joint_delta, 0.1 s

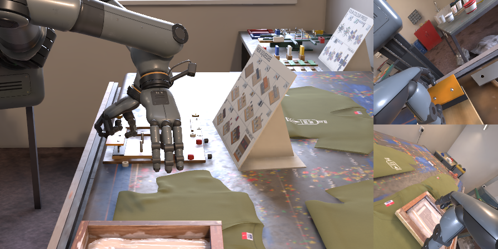R joints 60 128 -72 129 -104 88 -60, 320 -478 192, 0 1 -100, -17 -99 -1, 96, tips 17 -13 122, 29 106 123, 6 107 125, -18 107 121. L joints 89 38 -111 94 -53 76 44, 347 45 47, -1 -1 -100, 98 -18 -1, 28, tips 17 -16 108, 27 -77 108, 6 -45 64, -14 -43 56. Torso joints 695. Base. Camera -84 -1615 657, 35 88 -32, 93 -37 0

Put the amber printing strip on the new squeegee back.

L488489495486494492495485t500493498i499507498m500500500r500500500 B500500500
